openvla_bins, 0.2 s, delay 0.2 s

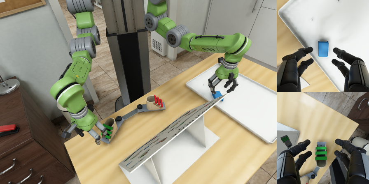R -186 172 677, 9 69 72, -88 -28 38, 66, tips 18 -41 147, 18 41 146, -18 41 146, -18 -41 146. L 417 -16 850, 9 68 72, 100 -9 -4, 53, tips 18 35 146, 18 -35 146, -18 -34 146, -18 34 146. Base. Camera 713, -10 -69 -72

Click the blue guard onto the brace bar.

128 128 128 128 128 128 134 128 128 128 128 128 128 128 128 128 128 128 128 128 128 128 128 128 128 108 128 128 128 128 128 128 128 128 128 128 128 128 128 128 128
